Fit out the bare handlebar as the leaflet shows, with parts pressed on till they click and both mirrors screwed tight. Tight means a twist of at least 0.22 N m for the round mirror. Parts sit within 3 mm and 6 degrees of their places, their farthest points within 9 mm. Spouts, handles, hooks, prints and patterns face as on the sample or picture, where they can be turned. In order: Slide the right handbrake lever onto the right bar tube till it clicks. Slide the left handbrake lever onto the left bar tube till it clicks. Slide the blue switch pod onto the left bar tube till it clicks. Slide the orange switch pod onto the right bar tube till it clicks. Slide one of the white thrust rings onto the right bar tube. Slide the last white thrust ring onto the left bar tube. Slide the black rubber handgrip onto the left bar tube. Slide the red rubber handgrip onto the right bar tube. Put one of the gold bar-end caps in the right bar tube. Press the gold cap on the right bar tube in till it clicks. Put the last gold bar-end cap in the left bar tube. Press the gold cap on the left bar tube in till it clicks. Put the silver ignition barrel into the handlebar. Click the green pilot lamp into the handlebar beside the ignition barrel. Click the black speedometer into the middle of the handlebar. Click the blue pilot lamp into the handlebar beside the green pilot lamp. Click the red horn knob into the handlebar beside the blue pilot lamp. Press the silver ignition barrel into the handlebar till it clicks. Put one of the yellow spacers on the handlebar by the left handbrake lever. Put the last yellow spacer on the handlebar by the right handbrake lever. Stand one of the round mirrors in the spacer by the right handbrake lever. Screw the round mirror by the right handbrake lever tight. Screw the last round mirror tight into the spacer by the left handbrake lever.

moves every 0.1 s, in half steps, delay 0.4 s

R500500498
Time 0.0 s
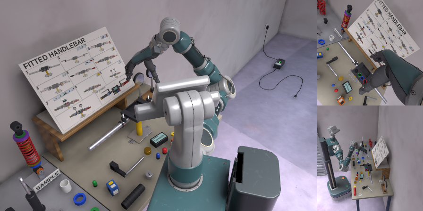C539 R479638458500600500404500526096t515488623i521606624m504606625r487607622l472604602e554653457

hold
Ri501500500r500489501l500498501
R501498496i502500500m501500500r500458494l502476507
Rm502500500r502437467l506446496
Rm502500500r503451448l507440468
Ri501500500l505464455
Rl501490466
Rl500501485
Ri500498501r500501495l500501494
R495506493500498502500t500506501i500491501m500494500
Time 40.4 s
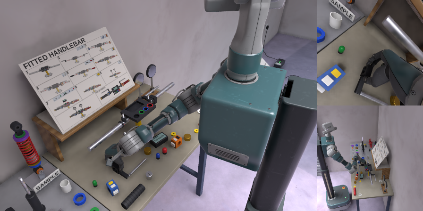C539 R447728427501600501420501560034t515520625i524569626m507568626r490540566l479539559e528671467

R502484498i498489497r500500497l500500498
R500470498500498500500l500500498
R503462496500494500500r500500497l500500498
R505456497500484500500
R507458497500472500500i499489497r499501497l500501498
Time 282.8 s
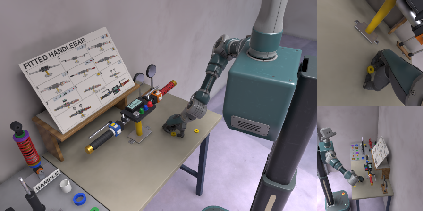C539 R510737481500600500411500546021t516522606i517572607m506544574r490540566l479539560e571642525

Rt501505500i501496501
Ri501495500
Ri500495500
Ri500495500
Rt500501500i500496501
Rt500502500i500496501
Rt500503500i500496500
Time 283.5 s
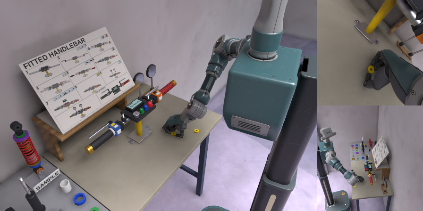C539 R510737481500600500411500546014t517527606i517567607m506544574r490540566l479539560e571642525

Rt500500499i500499500
Rt500502499i500498499m500500498r500500498l500500498
Rm500500497r500500497
Rt500503499i500497499m500500497r500500497l501500497
Rm500500497r500500497
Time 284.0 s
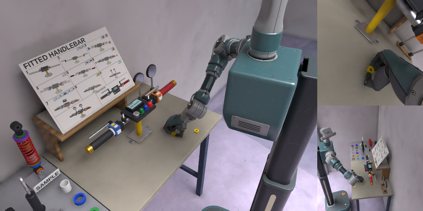C539 R510737481500600500411500546010t517528606i518563608m506543574r490540566l479539560e571641525

Rm500500497r500500497l501500498
Rm500500497l500500498
R500500498
R500496498t500501500m500501498r500501498l500501498
R500490498
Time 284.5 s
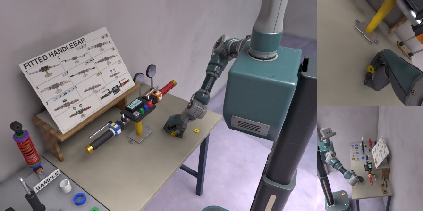C539 R510737481500600500411500546009t518530606i518564607m506544569r490540561l479539556e571641525

R498478500
R498464502
R496444509
R493424517502498500500e520450522
R489406528502498498500e526434525
R485392538504498499500e534428523
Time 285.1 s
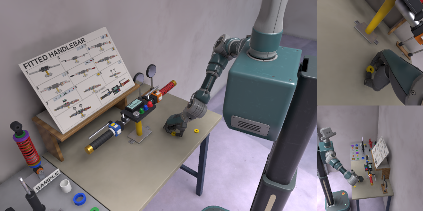C539 R510734481501600500411500546010t518529606i518564608m506545567r490541559l479540554e573639526

R482384543504498499500e545426520
R484382544505496497500e546430515
R480384541505496497500e546436513
R475388536e535446506
R460404517e500462502
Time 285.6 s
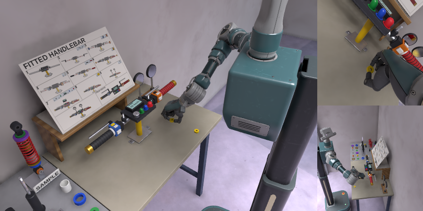C539 R507712488501600502410500544010t518529606i518564608m506545567r490541559l479540554e580624531

R443422498e467472502
R420446471498502502500e421484496
R403466450494506501500e392486490
R396480434494506501500
R395486430495506503500
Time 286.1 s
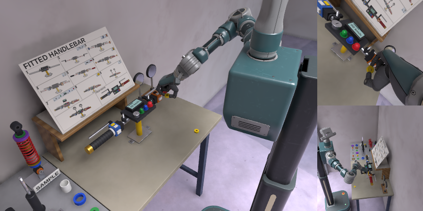C539 R500684497502600504410500543010t518529606i518564608m506545567r490541559l479540554e583612533

R400496423495504503500
R407506418e385508450
R417520418
R429528424502498502500
R448534440t499501499i501496498r499501500
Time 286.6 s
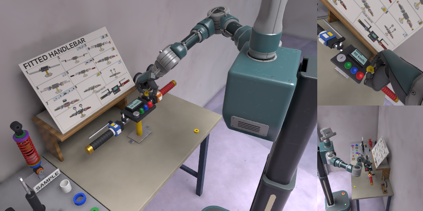C539 R474677483501600499411501546010t518529606i518564608m506545567r490541559l479540554e552611527

R465530459502498502500
R484522479
R496514491
R500506498
hold
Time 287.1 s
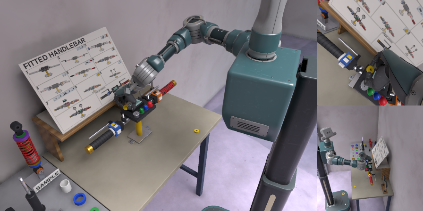C539 R455684465500600499411501546009t518530606i518564608m506545567r490541559l479540554e531616514

hold
hold
R502502498502500500500
R502504498504500503500
R502508498506500503500e496498497
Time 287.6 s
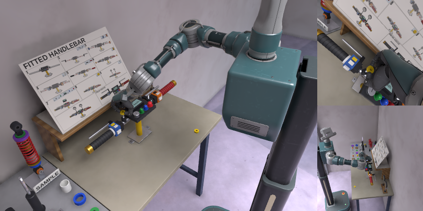C539 R454686464500600499411500546009t518530606i518564608m506545567r490541559l479540554e530618514

R500510498504500503500
R500512498502500502500
R500514498
R500516498
R501518496
R503516496
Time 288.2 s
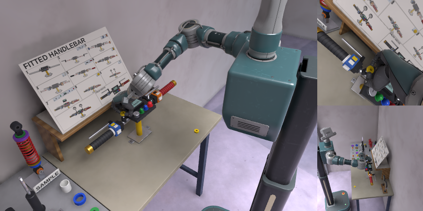C539 R454689465498600502411497545009t518530606i518564608m506545567r490541559l479540554e530618513

R502510498
R500504498
hold
hold
hold
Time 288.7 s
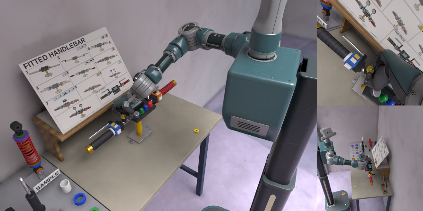C539 R454693465498600502411497545009t518530606i518564608m506545567r490541559l479540554e530621513

Ri500498499
Rt500501500i500499500
R502500498502502500500t500499500i500501500
Rt500498500i500502500
Rt500497501i500502500
R501498496t500497500i500503500
R501490496t499495500i499506500m500499503r500500502l500500502
